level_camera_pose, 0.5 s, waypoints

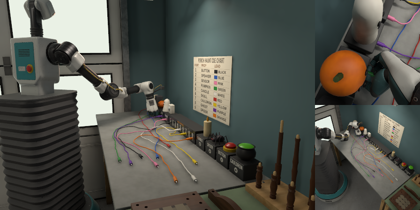R -17 404 1713, 12 79 60, 19 57 -80, 0, tips 16 37 105, 19 56 108, 6 45 62, -10 43 56, -22 41 51. Base. Camera 419, 0 19 98, 100 2 0
R496601678512579560519557420000t500500500i500500500m500500500r500500500l500500500 B500500500

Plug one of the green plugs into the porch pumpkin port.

R495601678509579560522557421011t501491500i499509499m500499505r500498504l500499504
